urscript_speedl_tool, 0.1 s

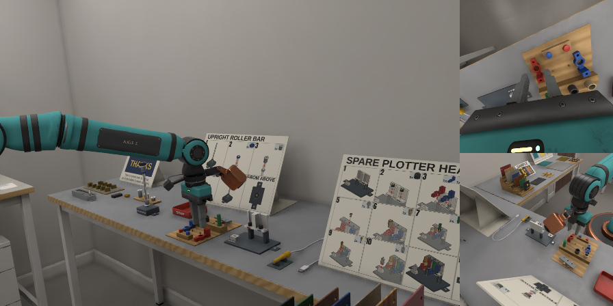R -128 429 1204, 1 100 0, -57 1 82, 32. Camera 491, -1 18 98, 100 8 0

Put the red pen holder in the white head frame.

speedl(in_tool([-0.001, 0.001, 0.027, 0.00, 0.00, 0.00]), a=5)
rq_move(182)
